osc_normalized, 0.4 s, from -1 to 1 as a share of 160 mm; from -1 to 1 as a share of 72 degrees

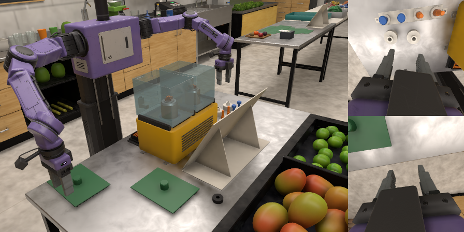R 519 -594 146, 1 0 -100, 100 0 1, 54. L 504 392 188, -1 -1 -100, -29 -96 1, 52. Base. Camera 1238 -884 718, -58 68 -45, 77 64 -4

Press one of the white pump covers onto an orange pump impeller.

[0.000, 0.000, 0.000, 0.000, 0.000, 0.000, -0.14, -0.003, 0.265, -0.403, 0.000, 0.000, 0.000, -0.10, 0.000, 0.000, 0.000]
